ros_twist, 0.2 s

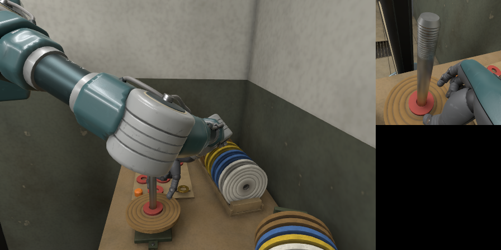R 360 -203 120, -40 -19 -90, -43 90 0, 36, tips 15 12 125, 15 82 125, 7 44 74, -10 39 64, -21 39 59. Base. Camera 135 -718 527, 48 80 -36, 86 -50 4

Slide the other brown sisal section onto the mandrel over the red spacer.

twist: {linear: {x: 0.015, y: 0.008, z: 0.011}, angular: {x: 0.00, y: 0.00, z: 0.00}}
gripper: {position: 0.031}
thumb: {thumb_x: 0.000, thumb_y: 0.023, thumb_z: 0.000}
index: {index_x: 0.000, index_y: -0.029, index_z: -0.001}
middle: {middle_x: 0.000, middle_y: 0.000, middle_z: 0.000}
ring: {ring_x: 0.001, ring_y: 0.002, ring_z: 0.005}
little: {little_x: 0.000, little_y: 0.000, little_z: 0.000}
cmd_vel: {linear: {x: 0.000, y: 0.000}, angular: {z: 0.00}}
